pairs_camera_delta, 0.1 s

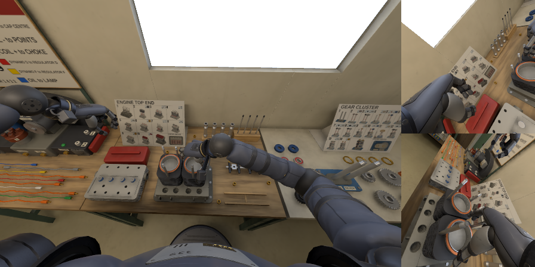R -29 121 588, 5 56 83, -90 -33 28, 96, tips 16 -11 123, 24 105 124, 6 105 125, -10 40 66, -21 39 59. L -359 -17 524, 0 65 76, -44 68 -58, 24, tips 15 -27 124, 24 -67 125, 6 -67 125, -10 -40 66, -22 -39 59. Base. Head 2 49. Camera 740, 0 -65 -76

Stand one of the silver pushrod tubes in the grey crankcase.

R: position x=+0 y=-25 z=-28 rotation rx=-0.1 ry=+0.1 rz=+0.0 thumb thumb_x=+0 thumb_y=+0 thumb_z=+0 index index_x=+0 index_y=+1 index_z=+0 middle middle_x=+0 middle_y=+0 middle_z=+0 ring ring_x=+0 ring_y=+0 ring_z=+0 little little_x=+0 little_y=+0 little_z=-1 | L: position x=+0 y=+0 z=+0 thumb thumb_x=+0 thumb_y=+0 thumb_z=+0 index index_x=+0 index_y=+0 index_z=+0 middle middle_x=+0 middle_y=+1 middle_z=+0 ring ring_x=+0 ring_y=+0 ring_z=+0 little little_x=+0 little_y=+0 little_z=+0 | base forward=+0 left=+0 turn_left=+0.0
